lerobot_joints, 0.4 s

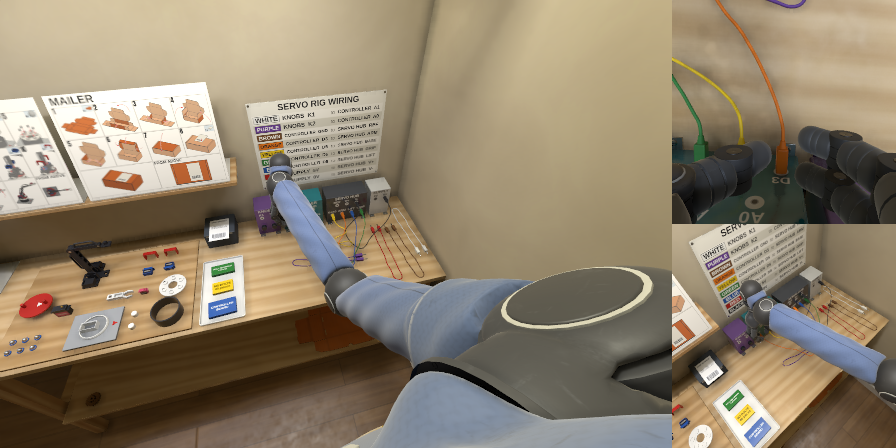R joints 37 6 1 64 23 -101 -98, 949 -367 103, 2 0 -100, 33 94 0, 19, tips 0 -21 177, 15 20 178, -15 20 178. Torso joints 926. Base. Head -34 45. Camera 127 -51 944, 59 -39 -71, -55 -83 0
{"j1.pos": 36.9, "j2.pos": 6.1, "j3.pos": 0.7, "j4.pos": 64.2, "j5.pos": 23.5, "j6.pos": -101.0, "j7.pos": -98.1, "grip.pos": 12, "thumb_x.pos": 0.0, "thumb_y.pos": -21.4, "thumb_z.pos": 176.5, "index_x.pos": 15.2, "index_y.pos": 20.0, "index_z.pos": 177.9, "middle_x.pos": -15.2, "middle_y.pos": 19.8, "middle_z.pos": 177.9, "t1.pos": 925.8, "forward.pos": 0.0, "left.pos": 0.0, "turn_left.pos": 0.0, "pan.pos": -33.6, "tilt.pos": 44.9}

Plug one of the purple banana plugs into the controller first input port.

{"j1.pos": 34.0, "j2.pos": 9.4, "j3.pos": -2.0, "j4.pos": 71.9, "j5.pos": 31.1, "j6.pos": -107.7, "j7.pos": -93.5, "grip.pos": 12, "thumb_x.pos": 0.0, "thumb_y.pos": -21.3, "thumb_z.pos": 176.6, "index_x.pos": 15.2, "index_y.pos": 19.9, "index_z.pos": 177.9, "middle_x.pos": -15.2, "middle_y.pos": 19.5, "middle_z.pos": 177.9, "t1.pos": 925.3, "forward.pos": 0.0, "left.pos": 0.0, "turn_left.pos": 0.0, "pan.pos": -33.4, "tilt.pos": 44.9}
